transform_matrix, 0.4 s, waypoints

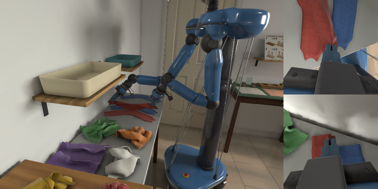R 700 59 96, 67 25 -70, 34 -94 0, 4. L 388 113 95, 32 -29 -90, -67 -74 0, 3. Base. Camera 433 1207 577, 3 -94 -35, -100 -5 2
right matrix: 0.655 0.342 0.674 0.700 0.237 -0.940 0.246 0.059 0.718 -0.002 -0.696 0.096; gripper: 0.004
left matrix: 0.672 -0.668 0.321 0.388 -0.601 -0.744 -0.290 0.113 0.433 0.002 -0.902 0.095; gripper: 0.003
base: 0.000 0.000 0.000

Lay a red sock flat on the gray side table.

right matrix: 0.698 0.341 0.629 0.711 0.253 -0.940 0.229 0.085 0.670 -0.001 -0.743 0.066; gripper: 0.002
left matrix: 0.678 -0.667 0.309 0.401 -0.609 -0.745 -0.274 0.139 0.413 -0.002 -0.911 0.065; gripper: 0.002
